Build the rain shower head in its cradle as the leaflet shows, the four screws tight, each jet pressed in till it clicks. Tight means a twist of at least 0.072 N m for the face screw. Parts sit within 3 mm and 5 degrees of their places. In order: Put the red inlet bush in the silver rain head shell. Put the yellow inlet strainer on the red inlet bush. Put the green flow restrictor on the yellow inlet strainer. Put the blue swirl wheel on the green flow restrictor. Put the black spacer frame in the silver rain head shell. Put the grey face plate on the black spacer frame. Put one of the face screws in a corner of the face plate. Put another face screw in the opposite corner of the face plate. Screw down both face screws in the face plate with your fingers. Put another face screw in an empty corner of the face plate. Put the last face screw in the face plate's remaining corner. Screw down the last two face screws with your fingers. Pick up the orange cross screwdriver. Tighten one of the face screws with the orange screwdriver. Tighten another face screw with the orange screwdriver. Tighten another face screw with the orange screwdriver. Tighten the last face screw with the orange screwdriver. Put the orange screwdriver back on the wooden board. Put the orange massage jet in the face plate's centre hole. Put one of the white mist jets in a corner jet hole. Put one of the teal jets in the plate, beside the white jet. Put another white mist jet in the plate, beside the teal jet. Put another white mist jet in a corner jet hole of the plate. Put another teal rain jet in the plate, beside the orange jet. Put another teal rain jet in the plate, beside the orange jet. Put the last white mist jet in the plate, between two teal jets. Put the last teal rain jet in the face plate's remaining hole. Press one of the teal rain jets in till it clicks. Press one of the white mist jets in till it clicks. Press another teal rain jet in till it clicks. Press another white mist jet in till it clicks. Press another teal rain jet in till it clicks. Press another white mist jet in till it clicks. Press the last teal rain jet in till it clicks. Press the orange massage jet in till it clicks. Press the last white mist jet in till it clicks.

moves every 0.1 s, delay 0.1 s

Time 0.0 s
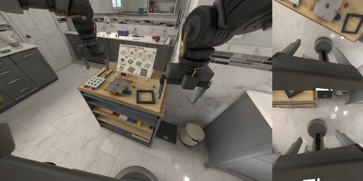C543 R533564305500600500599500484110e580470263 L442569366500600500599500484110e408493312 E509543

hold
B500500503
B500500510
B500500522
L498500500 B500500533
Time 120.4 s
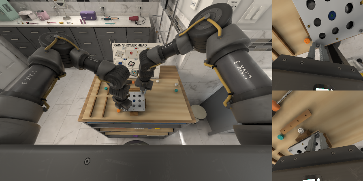C554 R510642345500600500594500465015e554531329 L476642313499600500579501439015e425549331 E500554

R500500500500551500500 L501500500500552500500
R500500500500557500500 L501500500500559500500e503494500
R500500500500559500500 L501500500500561500500
R500500500500560501497 L501500500500562500497
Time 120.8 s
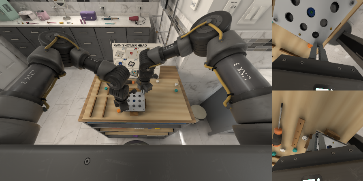C554 R510642345500600500554500416008e557536330 L476643313500600500525501403008e426547331 E500554

R500500500500561500500 L501500500500562500500
R500500500500559500500 L501500499500561500500e502495500
R500501500500559500500 L501500499500561500500
R500501500500560500500 L501500499500562500500e502493500
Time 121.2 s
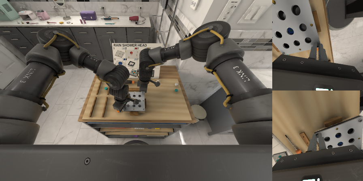C554 R510642345500600500472500404008e561542331 L476643313500600501442501418008e426546331 E500554

R500501500500560500500 L501500499500562500500
R500501500500560500500 L501500499500562500500
R500501500500559500500e501505500 L500500499500561500500e504494499
R500501500500559500500 L500500499500562500500
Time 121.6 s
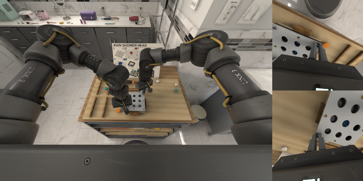C554 R510642345500600500410500457008e563548331 L476643313500600501400500492008e427544331 E500554

R500501500500559500500e499497500 L500500499500562501500e502497500
R500501500500560500500 L500500499499562501500e503495500
R500501500500560500500e500499500 L500500499499562500500
R500501500500560500500e500501500 L499500499500561500500
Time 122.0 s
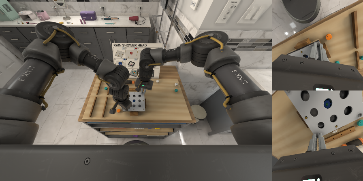C554 R510643345500600500408500539008e563548331 L477643313500600500430500572008e428541331 E500554

R500501500500560499500e497498500 L499500499500561500500
R500501500500560499500e497499500 L499500499500562501500
R500501500500560500500e500500500 L499500500500562501500
R500501500500559500500e500501500 L499500500500562500500
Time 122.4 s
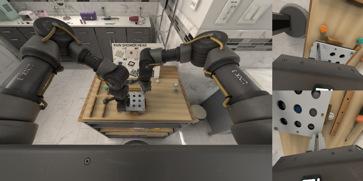C554 R510642346500600500469500595008e563548331 L476642313500600500510500600008e429538331 E500554

R500501500500559500500e500502500 L499500500499562500500
R500501500499559500500e500500500 L499500500500561501500
R500501500499560500500 L499500500500562501500
R500501500500560500500e499500500 L499500500500562501500e502496500
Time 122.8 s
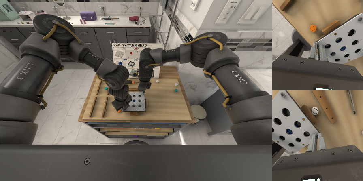C554 R510643346500600500550500587008e563549331 L476643313500600500582500557008e431537331 E500554

R500501500500556500500 L499500500500558500500e503494499
R500501500500537500500 L499500501500538500500
hold
hold
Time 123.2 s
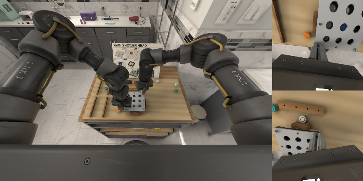C554 R510643346500600500595500531008e564550331 L476643313500600500599500485008e432535330 E500554

hold
R500501500500491500507 L499500500500491501507
R500500500500480500500 L500499500500480501500
R500500500500463500500e497489500 L500499500500462500500
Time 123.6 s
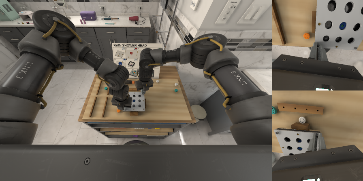C554 R510643346500600500594500533010e564550331 L476643313500600500599500487008e432535330 E500554

R499499500500449500500 L500500500500447500500
R500499500500442500500 L500500500500440500500
R500500500500440500500e493485499 L500500500500439500500e496504501
R500500500500440500500 L500500500500438500500
